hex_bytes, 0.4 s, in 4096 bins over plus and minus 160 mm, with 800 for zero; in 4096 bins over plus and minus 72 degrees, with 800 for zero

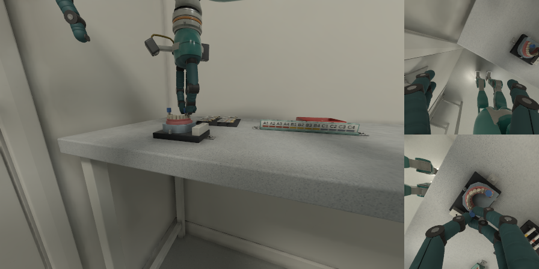R -31 14 318, -1 100 0, -33 0 94, 0, tips 0 -8 144, 12 10 146, -12 0 143. L -267 -107 238, 0 100 0, 99 0 10, 126, tips 0 75 145, 12 -74 147, -12 -74 147. Base. Camera 85, 0 24 97, 100 0 0

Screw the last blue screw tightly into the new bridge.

8087E88038037F6A9AFFF800800800800800800800800800800800800800800800000800800800800800800800800800800800800
